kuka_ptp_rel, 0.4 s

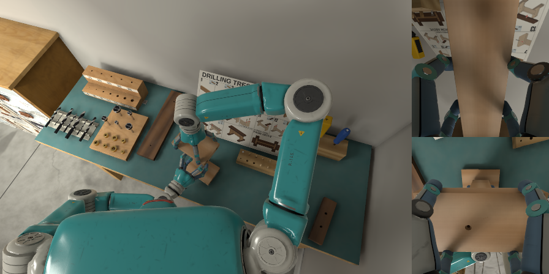R joints 107 47 -91 114 -73 73 78, 369 -95 281, 1 1 -100, -99 -12 -1, 123, tips 0 -69 124, 68 0 124, 0 67 124, -67 0 124. L joints 34 16 -85 105 -58 -56 46, 368 -93 140, 78 -62 0, 44 56 -70, 79, tips 0 47 123, 45 0 122, 0 -45 122, -48 0 123. Torso joints 569. Base. Camera 28 -166 1025, 44 4 -90, -4 -100 -7

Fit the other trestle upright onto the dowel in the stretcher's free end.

R: PTP_REL {A1 -0.86, A2 -0.37, A3 -0.64, A4 0.27, A5 -1.24, A6 -0.82, A7 0.46}
R: GRIP(108.4)
R: SET_middle({middle_x 1.0, middle_y 0.6, middle_z 0.9})
R: SET_ring({ring_x 0.0, ring_y -1.0, ring_z 1.0})
L: GRIP(64.0)
